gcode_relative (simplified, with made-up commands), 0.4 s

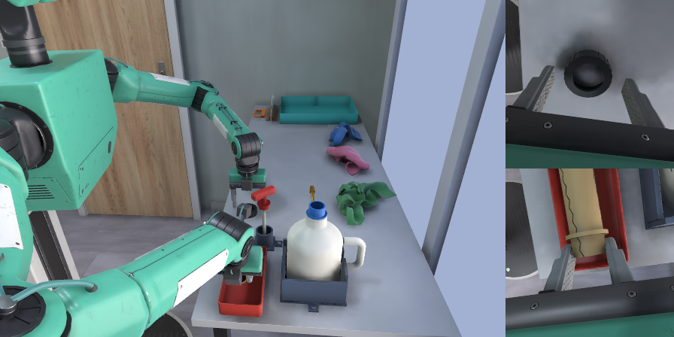R 474 -196 98, 5 44 -90, 99 -12 0, 36. L 499 179 36, -1 -1 -100, 99 -11 -1, 80. Base. Camera 506 -775 685, 1 88 -48, 100 -3 -3

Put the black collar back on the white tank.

T1 G91 G1 X0.0 Y0.0 Z0.0 A0.0 B0.0 C0.0 S23.2
T2 G91 G1 X-0.8 Y-0.9 Z-15.3
